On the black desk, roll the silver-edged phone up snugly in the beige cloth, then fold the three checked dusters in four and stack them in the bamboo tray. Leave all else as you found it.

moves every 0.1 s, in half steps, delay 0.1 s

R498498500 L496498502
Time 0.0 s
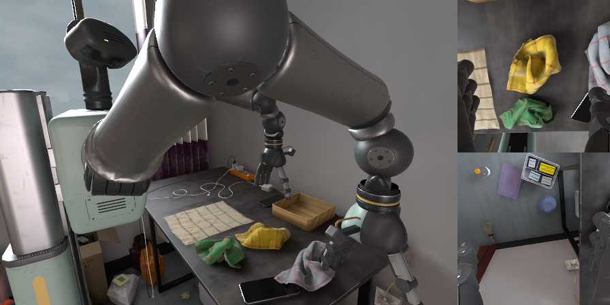C513 R558581343500600499454501589126t500425645i523574647m500574647r477574647e498487303 L535582458500600500546500411126t500576645i523426647m500426647r477426647e468491489

L488484515503500494500
L474462537505500489500
L464448552508500485500
R494496503 L462444554508500483500
L462446554508500483500
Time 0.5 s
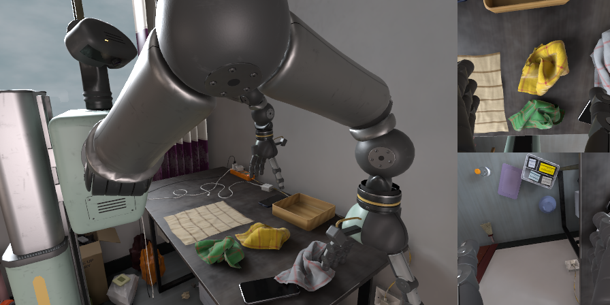C513 R557581343500600499454501589126t500425645i523574647m500574647r477574647e498487303 L528571469512599506546500411126t500576645i523426647m500426647r477426647e459483500

R498498500 L464446554508500483500
L464446554510500483500
L464446554510500483500
L464446554508500483500
L464446554508500483500
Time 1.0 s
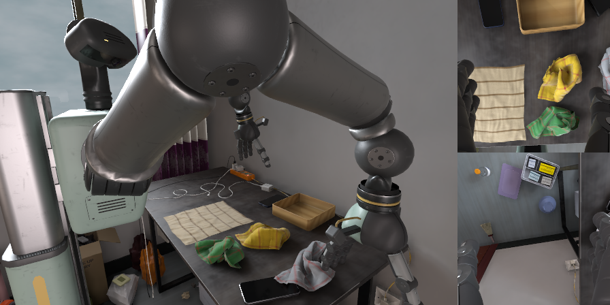C513 R558581343500600500454500589126t500425645i523574647m500574647r477574647e498487303 L520558482527595514546500411126t500576645i523426647m500426647r477426647e441474514

L464448554510500483500
L462446554510500483500e430480528
L462446554508500485500e428484528
L462446554508500483500
L464448554508498483500
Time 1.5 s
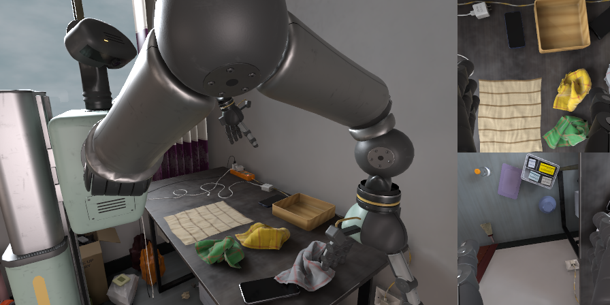C513 R557581343500600500454500589126t500425645i523574647m500574647r477574647e498487303 L510544497542588521546500411126t500576645i523426647m500426647r477426647e420470523

L464446554510498483500
L464446554510500483500
L464448554508500483500
L471462539505500489500
L486482517
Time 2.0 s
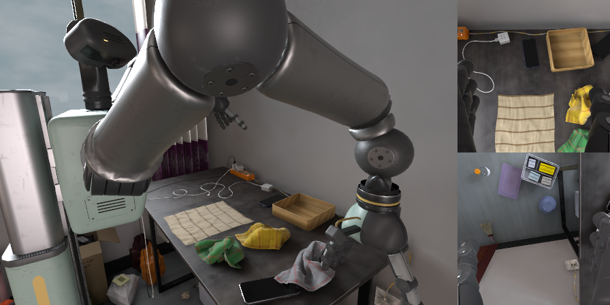C513 R557581343500600499454500589126t500425645i523574647m500574647r477574647e499487303 L502530511554579528546499411126t500576645i523426647m500426647r477426647e402472531

L498496504
hold
hold
R489500509500502500500t500503500i500496500m500496500r500496500 L493508505498492500500t500496500i500504500m500504500r500504500
R477506524500504500500t500507500i500493500m500493500r500493500 L486524515492478501500t500493500i500507500m500507500r500507500e505492493
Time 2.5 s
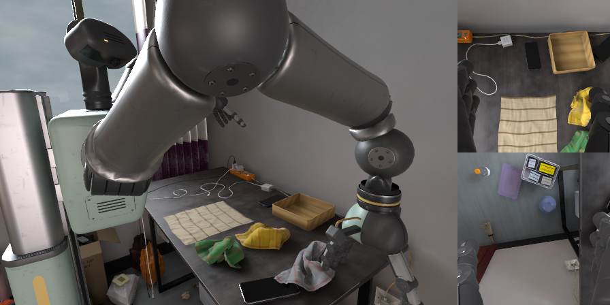C513 R557582344500600499455500589126t500425645i523573647m500573647r477573647e499487303 L502531511554579529548499412126t500575645i523427647m500427647r477427647e402473531

R472510533500504500500t500510500i500490500m500490500r500490500 L483536522486470502500t500490500i500510500m500510500r500510500e503486488
R470510535500506500500t500511500i500490500m500490500r500490500 L483538524485468504500t500489500i500510500m500510500r500510500e507492493
R470510537500506500500t500509500i500496500m500496500r500496500 L483540524485468504500t500491500i500511500m500511500r500511500e514502500
R470510535500506500500t500506499i500496499m500496499r500496499 L483538524485468504500t500492500i500511500m500511500r500511500
R470510535500506500500t500499499i500497499m500497499r500497499 L483538524485468504500t500494500i500511500m500511500r500511500
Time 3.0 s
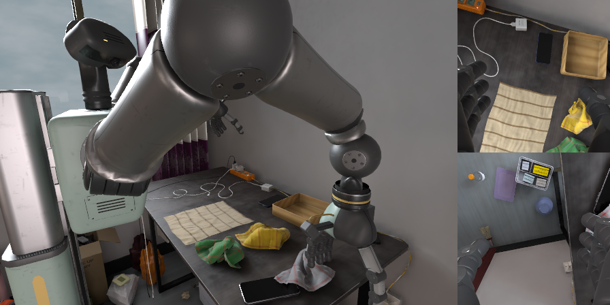C513 R550585353500600499459501591105t500439646i523561647m500561647r477561647e500488304 L497541518542585532572491431100t500561646i523443647m500443647r477443647e404472530

R470512535t500499500 L483540524485468504500t500494500i500511500m500511500r500511500
R470510535502504500500t500501500i500499500m500499500r500499500 L483540524485468504500t500493500i500511500m500511500r500511500
R470510535500506500500i500498501m500498501r500498501 L483540524485468504500t500492499i500511500m500511500r500511500e512508503
R470510535500506500500t500507501i500496501m500496501r500496501 L483538524485468504500t500491499i500505500m500505500r500505500e506498497
R470510535500506500500t500502500i500499500m500499500r500499500 L483536524488468503500t500491500i500505500m500505500r500505500e508500499
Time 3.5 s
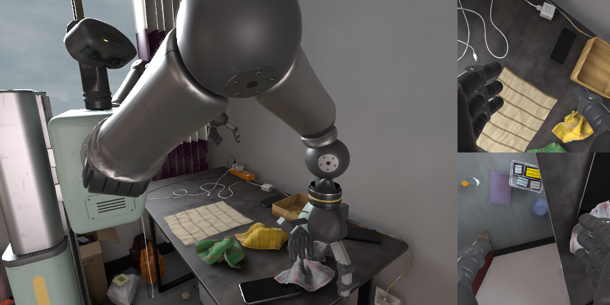C513 R542589363500600499464501593100t500440645i523557647m500557647r477557647e503488307 L493553524528591530589486457076t500552645i523458647m500458647r477458647e407474531

R470510535502506498500i500501500m500501500r500501500 L483536522488470503500t500490500i500504500m500504500r500504500
R470512533502506500500 L483538524485470504500t500495500i500500499m500500499r500500499
R470512535500506500500 L483540526485468504500t500493499i500505499m500505499r500505499
R470510535500506500500 L485538524485468504500t500500499i500501500m500501500r500501500
R472510535502504500500 L483538524485468504500t500498500
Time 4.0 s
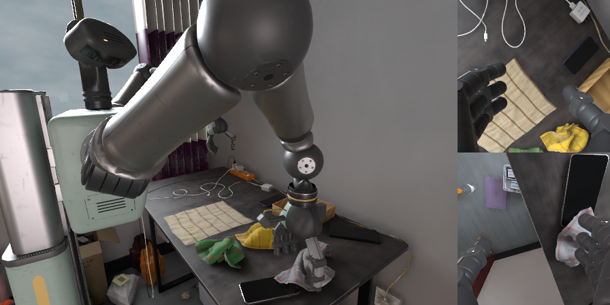C513 R534592372500600499469501595099t500441645i523558647m500558647r477558647e506486312 L489564531517595525598486488062t500543645i523462646m500462646r477462646e409479535

R472510533502504500500 L483538524485468504500t500495500i500502500m500502500r500502500
R470512533500506500500 L483538524486468502500t500485498i500508499m500508499r500508499
R470512533500506500500 L483538524488470503500t500499500i500500501m500500501r500500501
R470510535500506500500 L483538524487470505500t500501500i500498500m500498500r500498500e505520511
R470510533500506500500 L483538524485468504500e505522511
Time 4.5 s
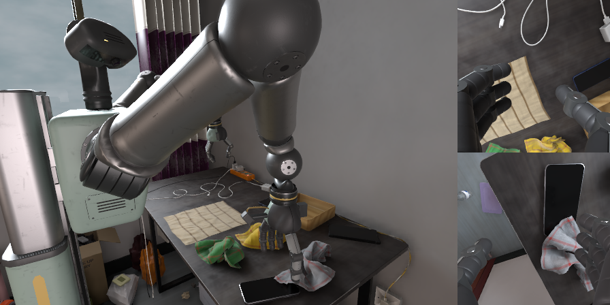C513 R526596382500600499474501597099t500441645i523558647m500558647r477558647e511484320 L484575537507599515598490519055t500537644i523464647m500464647r477464647e409486539

R470510533502506500500 L485538524485468504500i500498500m500498500r500498500e502526514
R470512533502506500500 L483538522486468502500e502534518
R472512533 L483540522486468502500e500536518
R472512535500504500500e522506539 L483540524485470504500e500534516
R477508526500504500500e519512524 L486528519490478503500
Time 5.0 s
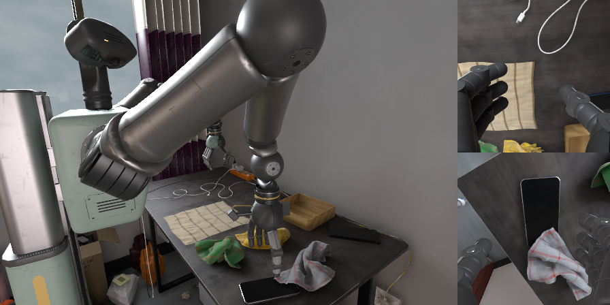C513 R519599391500600499479501598099t500441645i523558647m500558647r477558647e516483331 L480586544501600502587498549059t500539645i523462647m500462647r477462647e409495544

L493508507496490502500
hold
hold
hold
hold
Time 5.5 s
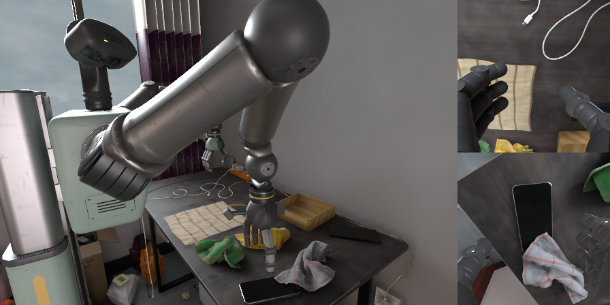C513 R518600392500600500480500598099t500441645i523558647m500558647r477558647e517484331 L480587544500600500585500552059t500539645i523462647m500462647r477462647e408496544

R500526498t500502500i500499500m500499500r500499500
R500554496
R502566496t500508500i500497500m500497500r500497500 L500500498
R502566498t500499500i500501500m500501500r500501500
R500566496502498500500t500505500i500497500m500497500r500497500
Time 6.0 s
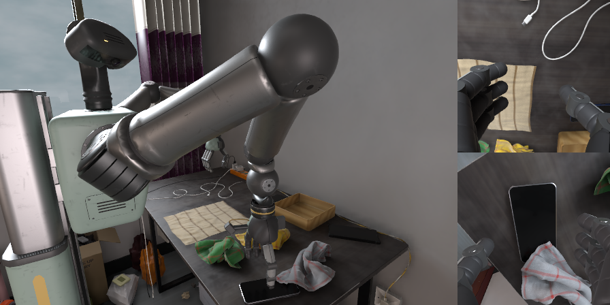C513 R518613392500600499480501598094t500445645i523556647m500556647r477556647e523492337 L480587545500600500585500552059t500539645i523462647m500462647r477462647e408496544

R500558496t500498500i500499500m500499500r500499500
R500534498t500502500i500498500m500498500r500498500
R498510498t500497500i500501500m500501500r500501500
hold
hold
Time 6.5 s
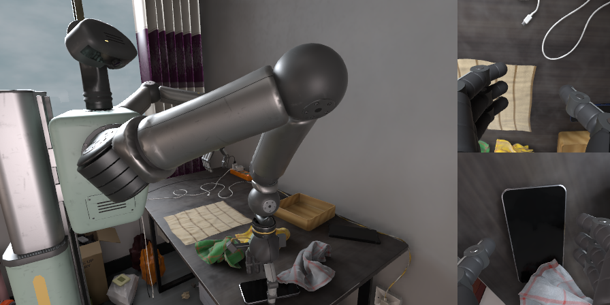C513 R518622392500600500479500598095t500443646i523556647m500556647r477556647e526497339 L480587545500600500585500552059t500539645i523462647m500462647r477462647e408496544

hold
hold
hold
R498496500
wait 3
R498502498
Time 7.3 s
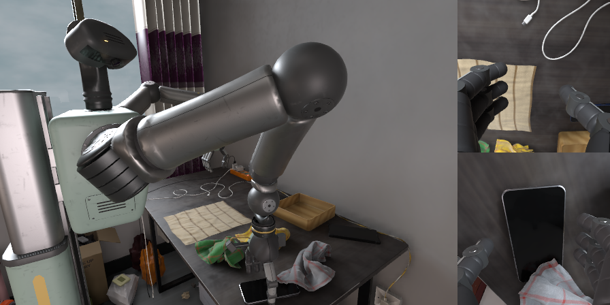C513 R518621392500600500479500598096t500442645i523556647m500556647r477556647e526497339 L480587545500600500585500552059t500539645i523462647m500462647r477462647e408496544

R498504498
R500504498
R500504500
R498506500
R498506498
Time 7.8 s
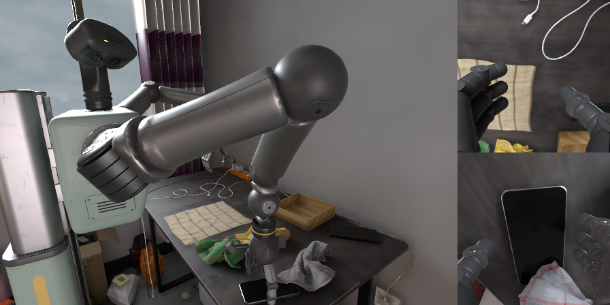C513 R518623392500600500479500598096t500442645i523556647m500556647r477556647e526498339 L480587545500600500585500552059t500539645i523462647m500462647r477462647e408496544

R500504498
R500504498
R498506498
R498506498
R498506500
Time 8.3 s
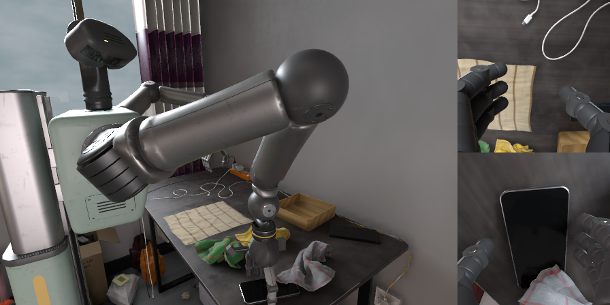C513 R518625392500600500479500598096t500442645i523556647m500556647r477556647e527499340 L480587545500600500585500552059t500539645i523462647m500462647r477462647e408496544

R498506500
R498504498
R500504498
R500504500
R498506500
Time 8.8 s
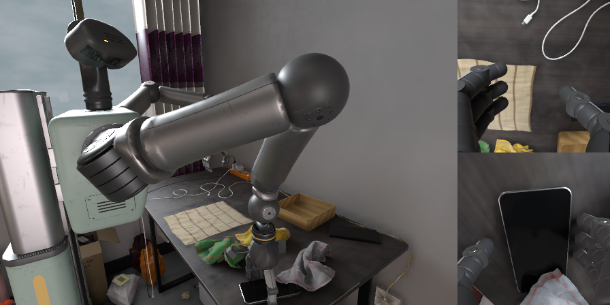C513 R518626392500600500479500598096t500442645i523556647m500556647r477556647e528500340 L480587545500600500585500552059t500539645i523462647m500462647r477462647e408496544

R498498498
R498498498
hold
hold
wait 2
R498500502t500503500i500498500m500498500r500498500
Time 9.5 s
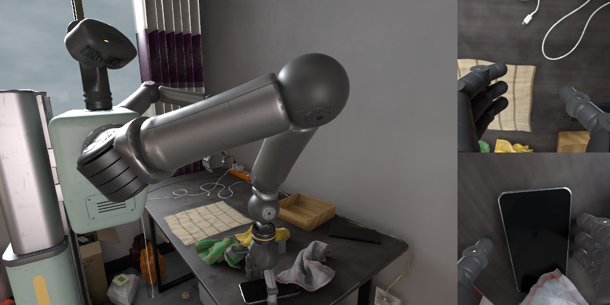C513 R518626392500600500479500598096t500442645i523556647m500556647r477556647e528500340 L480587545500600500585500552059t500539645i523462647m500462647r477462647e408496544

R498500504t500507500i500495500m500495500r500495500
Rt500510500i500492500m500492500r500492500
Rt500511500i500490500m500490500r500489500
Ri500489500m500489500r500489500
Rt500507500i500489500m500489500r500488500
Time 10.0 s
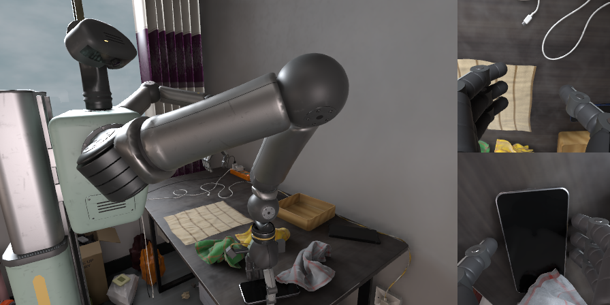C513 R518626392500600500479500598080t500450645i523547647m500548647r477548647e528500341 L480587545500600500585500552059t500539645i523462647m500462647r477462647e408496544

Rt500506500i500490500m500489500r500489500
Rt500507500i500495500m500495500r500495500
Rt500499500i500499500m500499500r500499500
Rt500506500i500497500m500497500r500497500
Rt500513499i500494499m500494499r500493499
Rt500516499i500492499m500492499r500492499
Rt500517499i500490499m500490499r500489499
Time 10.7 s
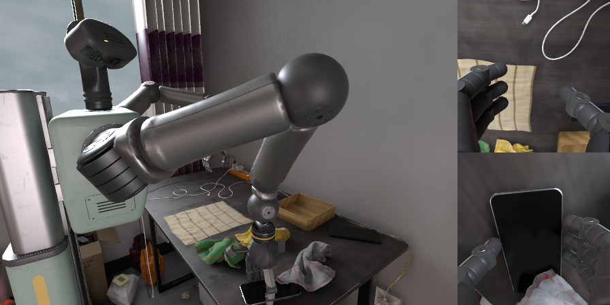C513 R518626392500600500479500598069t500454645i523539647m500540647r477540647e528500341 L480587545500600500585500552059t500539645i523462647m500462647r477462647e408496544

Rt500517498i500489499m500489499
Rr500489499
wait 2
R490500497
R480496496
R476494495
R476494495
R476492495
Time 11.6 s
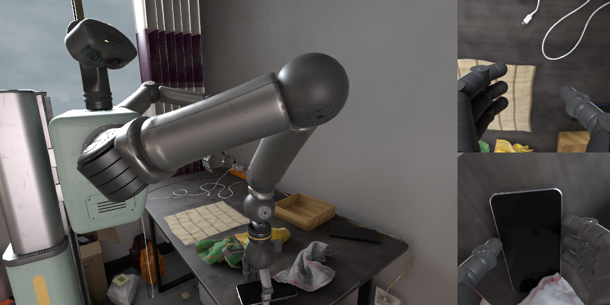C513 R514625391500600500479500598068t500454645i523539647m500539647r477539647e528499341 L480587545500600500585500552059t500539645i523462647m500462647r477462647e408496544

R475494493
R473496491500498500500t500516498i500489499m500489499r500488499
R471494491t500514499i500490499m500490499r500489499
R473492493t500513499i500492499m500491499r500491499
R472490495t500512499i500494499m500494499r500493499
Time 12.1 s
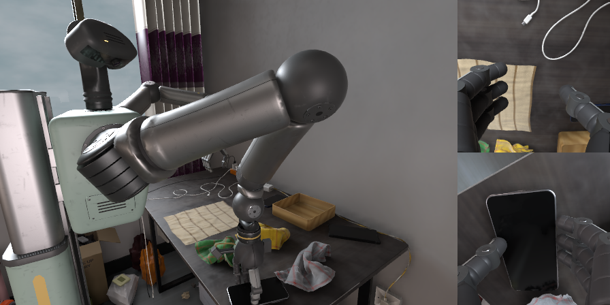C513 R508624390500600500478500598057t500458645i523532647m500533647r477534647e527498341 L480587545500600500585500552059t500539645i523462647m500462647r477462647e408496544

R478484498t500511499i500496499m500496499r500495499
R486478498500496500500t500510499i500497500e495494493
R490478499500494500500e499516472
R492480499t500509499m500496500e503544456
R494486499500498500500i500495499m500496500e507562455
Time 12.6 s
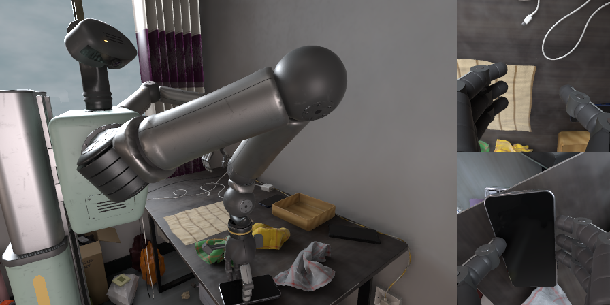C513 R503619389500600500475500597051t500462645i523531647m500531646r477531646e527501336 L480587545500600500585500552059t500539645i523462647m500462647r477462647e408496544

R498494498t500499501i500505500m500505501r500506501e506564460
Re502540478
hold
R498498500t500499500m500503500
hold
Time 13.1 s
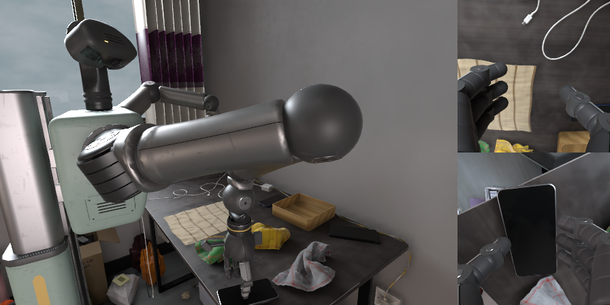C513 R503618389500600500475500597054t500463645i523534647m500534647r477535647e527510330 L480587545500600500585500552059t500539645i523462647m500462647r477462647e408496544

R498502498 L498500498
Re503494506 Le506496501
Re506482515 Le508490503
Re507472523 L498500500e510484503
Re509466527 Le510482503
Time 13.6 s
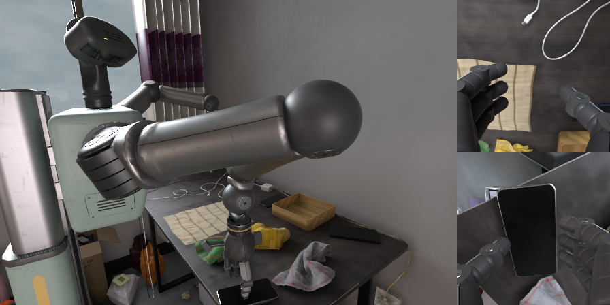C513 R503618389500600500475500597055t500463645i523535647m500535647r477535647e528506333 L480587545500600500585500552059t500539645i523462647m500462647r477462647e409494545

R498500500e510460533 Le509480505
Re510456537 Le509480505
Re510456539 Le512480503
Re508460539 Le510482503
R498498500e506464535 Le510484503
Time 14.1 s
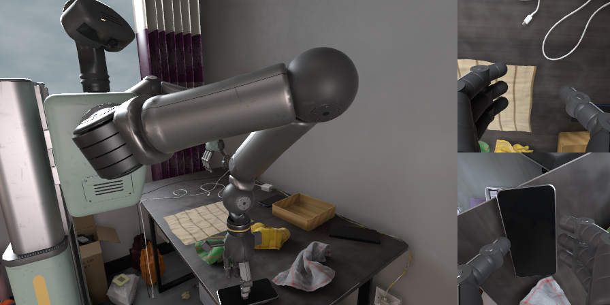C513 R503619389500600500475500597055t500463645i523535647m500536647r477536647e531495343 L480588545500600500585500552059t500539645i523462647m500462647r477462647e411488546

Re505472529 L498496498e508488501
R498496498 Le506492501
hold
hold
hold
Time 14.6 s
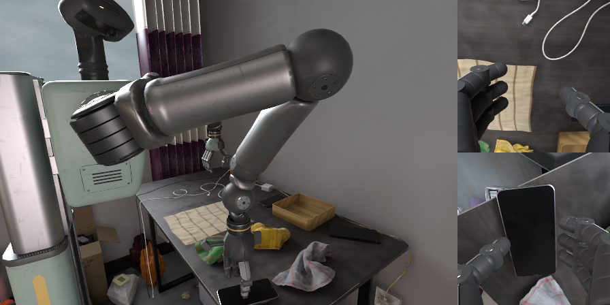C513 R503618389500600500475500597055t500463645i523535647m500535647r477536647e531491347 L480588545500600500585500552059t500539645i523462647m500462647r477462647e411486546

R500494500 L498492500
R500484500e500482504 L498482500e504486498
R498470498e502468504 L498470498e506470499
R498458498e502458502 L498458498e506460499
R498448498e498452500 L498448498e504454498
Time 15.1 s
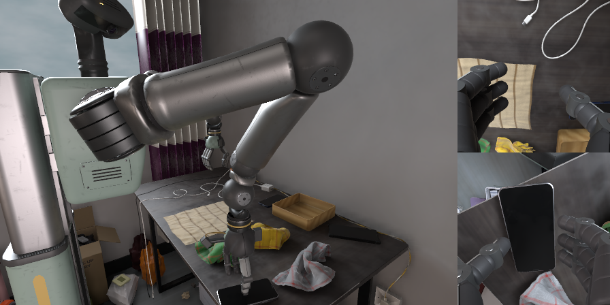C513 R503614389500600500475500597055t500463645i523535647m500535647r477536647e531485347 L480583545500600500585500552059t500539645i523462647m500462647r477462647e411480546

R498446498e498450498 L498444498e502454498
R498452500e498454500 L498450498e504456498
R498458500e500460502 L500458500e506460499
R498462498e502462502 L498462500e506464499
R500462498e502462502 L498462498e506462499
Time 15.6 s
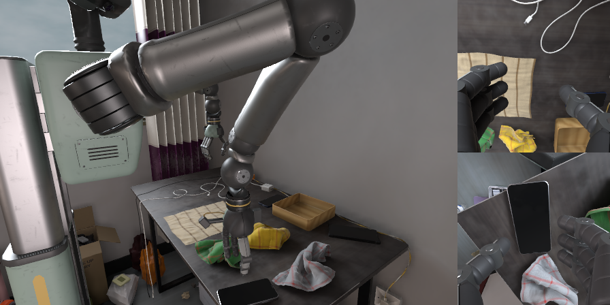C513 R503600389500600500475500597055t500463645i523535647m500535647r477536647e531472347 L480569545500600500585500552059t500539645i523462647m500462647r477462647e411469546

R500458500e500460500 L498456498e506458499
R498458500e500460500 L498456498e506460499
R496460498e500462502 L498460498e506462499
R498462498e502462502 L498462498e506464499
R498466498e502466502 L498466498e506464501
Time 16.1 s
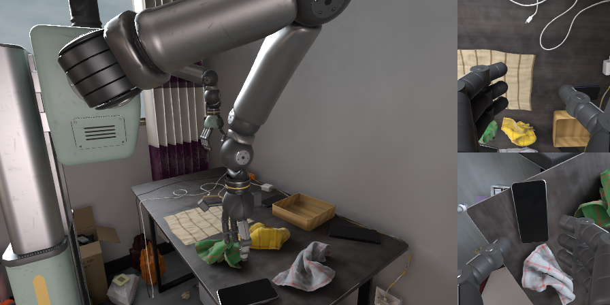C513 R503590389500600500475500597055t500463645i523535647m500535647r477536647e531461347 L480559545500600500585500552059t500539645i523462647m500462647r477462647e411458546

R498476498e504476504 L498474498e508470501
Le508484499
hold
R500498500
hold
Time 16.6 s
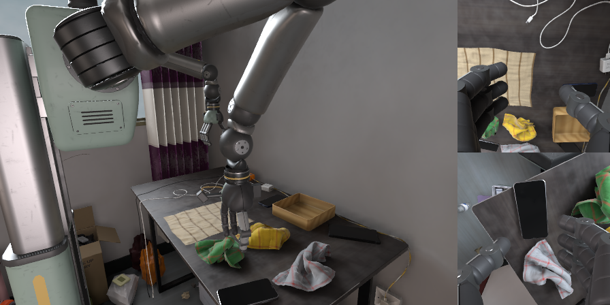C513 R503586389500600500475500597055t500463645i523535647m500535647r477536647e531458348 L480555545500600500585500552059t500539645i523462647m500462647r477462647e411454546

hold
B500501500
B500508500
B500522500
B500537500
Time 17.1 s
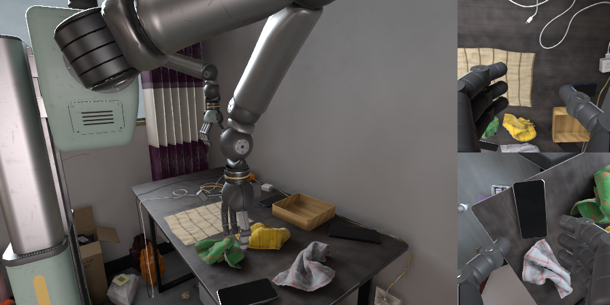C513 R502586391500600500475500597055t500463645i523535647m500535647r477536647e530458351 L479555546500600501585500552059t500539645i523462647m500462647r477462647e409454550

L493502511 B500549500
B500554500
B500553500
B500548500
B500537499
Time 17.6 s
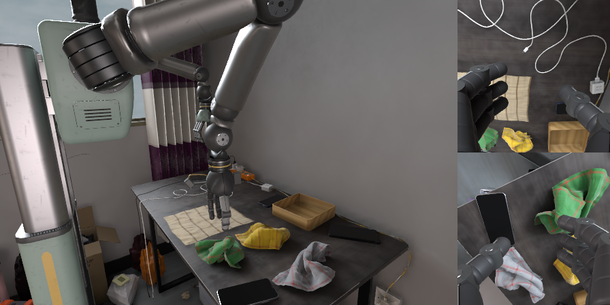C513 R489586416500600499475501597055t500463645i523535647m500535647r477536647e517458376 L466556572500600500585500552059t500539645i523462647m500462647r477462647e397454574

B500524500
hold
hold
hold
hold
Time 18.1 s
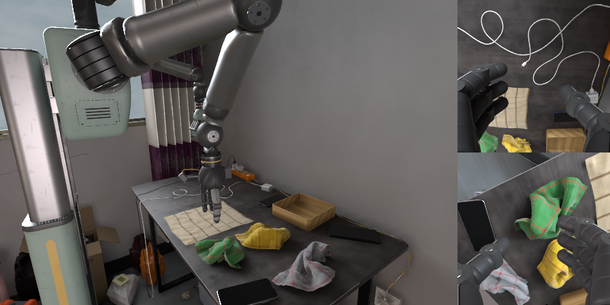C513 R486586422500600500475500597055t500463645i523535647m500536647r477536647e514458380 L463555578500600500585500552059t500539645i523462647m500462647r477462647e394453579

hold
hold
hold
hold
hold
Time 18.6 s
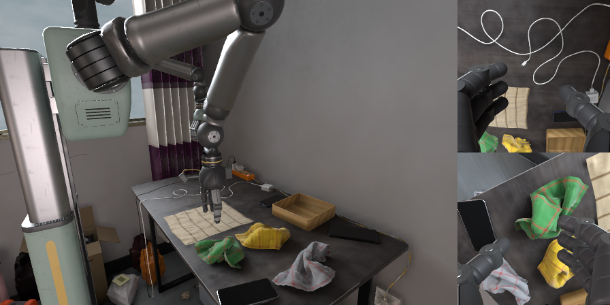C513 R486586423500600500475500597055t500463645i523535647m500536647r477536647e514458381 L462555578500600500585500552059t500539645i523462647m500462647r477462647e394454579

hold
hold
R500498498
R505496494500500498500
R513496487498502496500
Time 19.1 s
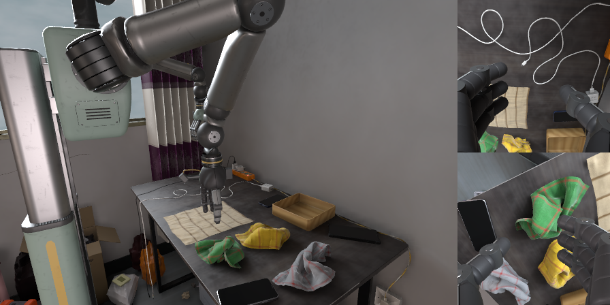C513 R486586423500600500475500597055t500463645i523535647m500536647r477536647e514458380 L463555578500600500585500552059t500539645i523462647m500462647r477462647e394454579

R520494482496504496500
R527492477497504494500e493484489
R531490471497504494500e490478485
R536488466495506491500e490478481
R541484458495506489500e487476476
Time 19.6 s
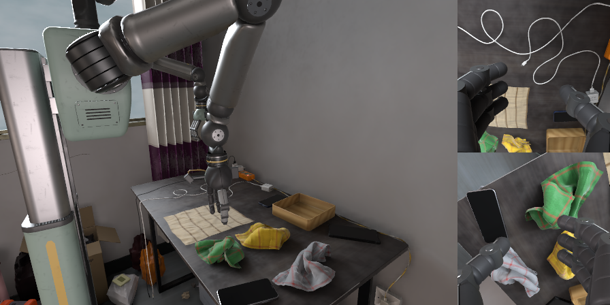C513 R494584417505600497478504598055t500463645i523535647m500536647r477536647e512454376 L463555578500600500585500552059t500539645i523462647m500462647r477462647e394454579

R543482455495508489500e483474472
R548480449493510489500e481474470
R547478443493510489500e480474467
R547474439493510487500e476472463
R546472435493512487500e472474461
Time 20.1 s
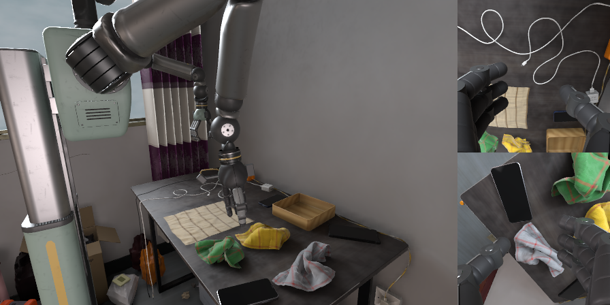C513 R507579403515598491487511599055t500463645i523535647m500536647r477536647e506446365 L463555578500600500585500552059t500539645i523462647m500462647r477462647e394453579

R544472431493514489500e469476458
R540472428493514489500e467478456
R535472425493514489500e465482454
R526474427495514491500e463484454
R520478426497516492500
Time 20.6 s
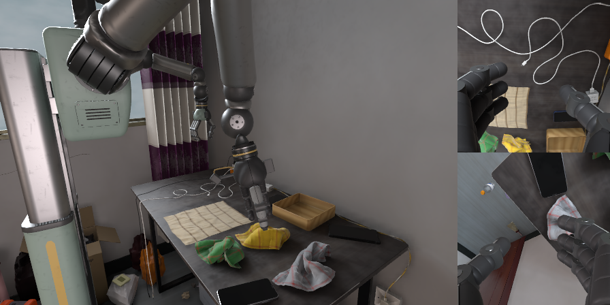C513 R519571384523596483502517599055t500463645i523535647m500536647r477536647e495440351 L463555578500600500585500552059t500539645i523462647m500462647r477462647e394454579

R514482427497516494500
R508486428496516496500
R501490434498516496500e459508449
R493496441500514498500e456518443
R486504446502514500500e458524445
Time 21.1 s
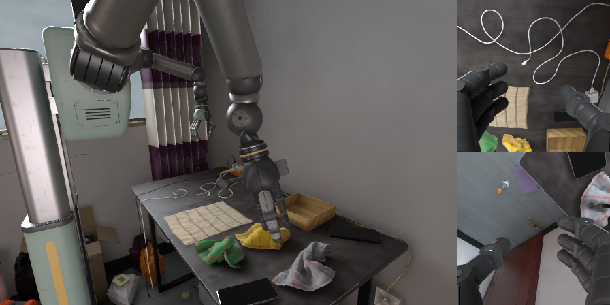C513 R522567365524595478517518597055t500463645i523535647m500536647r477536647e483441336 L463555578500600500585500552059t500539645i523462647m500462647r477462647e394454579

R483510452504512500500e461528451
R480518462506510503500e463534454
R475524473506508505500e467542456
R472528485507506505500e470548460
R472530495507504505500e476552465
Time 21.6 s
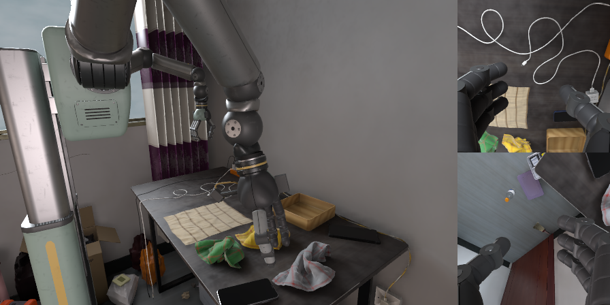C513 R516572354520596481526513596055t500463645i523535647m500536647r477536647e473451323 L463555578500600500585500552059t500539645i523462647m500462647r477462647e394454579

R473534503509502507500e479556469
R473538511509500507500e485558474
R474538519509498507500e490558479
R477538528509494509500e496558483
R476538534509492509500e503558490
